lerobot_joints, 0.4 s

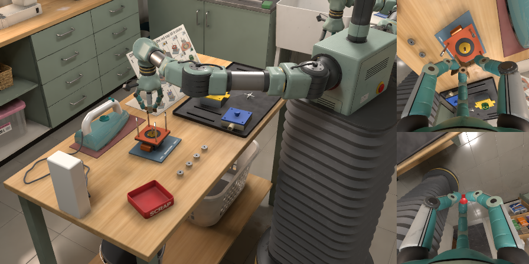R joints 105 82 -93 127 -123 122 -47, 335 -400 225, 0 0 -100, -63 -78 0, 10, tips 0 -12 146, 12 7 146, -11 6 146. L joints 98 58 -98 69 -121 110 -4, 542 489 190, 0 0 -100, 94 35 0, 24, tips 0 32 147, 12 -7 145, -11 -7 145. Torso joints 433. Base. Camera -609 1332 1060, 60 -57 -57, -69 -72 0
{"right_j1.pos": 105.4, "right_j2.pos": 82.4, "right_j3.pos": -92.8, "right_j4.pos": 127.4, "right_j5.pos": -123.0, "right_j6.pos": 121.8, "right_j7.pos": -47.3, "right_grip.pos": 7, "right_thumb_x.pos": 0.0, "right_thumb_y.pos": -11.8, "right_thumb_z.pos": 146.4, "right_index_x.pos": 12.1, "right_index_y.pos": 7.0, "right_index_z.pos": 146.0, "right_middle_x.pos": -10.8, "right_middle_y.pos": 6.2, "right_middle_z.pos": 146.5, "left_j1.pos": 98.0, "left_j2.pos": 58.0, "left_j3.pos": -97.9, "left_j4.pos": 68.8, "left_j5.pos": -121.3, "left_j6.pos": 109.7, "left_j7.pos": -4.2, "left_grip.pos": 17, "left_thumb_x.pos": 0.0, "left_thumb_y.pos": 32.2, "left_thumb_z.pos": 147.0, "left_index_x.pos": 12.0, "left_index_y.pos": -7.2, "left_index_z.pos": 145.1, "left_middle_x.pos": -11.3, "left_middle_y.pos": -7.2, "left_middle_z.pos": 145.3, "t1.pos": 432.6, "forward.pos": 0.0, "left.pos": 0.0, "turn_left.pos": 0.0}

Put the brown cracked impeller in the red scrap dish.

{"right_j1.pos": 105.4, "right_j2.pos": 82.4, "right_j3.pos": -92.8, "right_j4.pos": 127.4, "right_j5.pos": -123.0, "right_j6.pos": 121.8, "right_j7.pos": -47.3, "right_grip.pos": 0, "right_thumb_x.pos": 1.0, "right_thumb_y.pos": -7.1, "right_thumb_z.pos": 144.4, "right_index_x.pos": 1.5, "right_index_y.pos": 1.5, "right_index_z.pos": 140.1, "right_middle_x.pos": -4.3, "right_middle_y.pos": 4.3, "right_middle_z.pos": 143.5, "left_j1.pos": 101.6, "left_j2.pos": 71.6, "left_j3.pos": -99.8, "left_j4.pos": 77.4, "left_j5.pos": -123.4, "left_j6.pos": 111.9, "left_j7.pos": -10.3, "left_grip.pos": 6, "left_thumb_x.pos": 0.0, "left_thumb_y.pos": 17.3, "left_thumb_z.pos": 142.0, "left_index_x.pos": 8.1, "left_index_y.pos": 1.9, "left_index_z.pos": 142.1, "left_middle_x.pos": -7.3, "left_middle_y.pos": 1.9, "left_middle_z.pos": 141.3, "t1.pos": 432.6, "forward.pos": 0.0, "left.pos": 0.1, "turn_left.pos": 0.0}
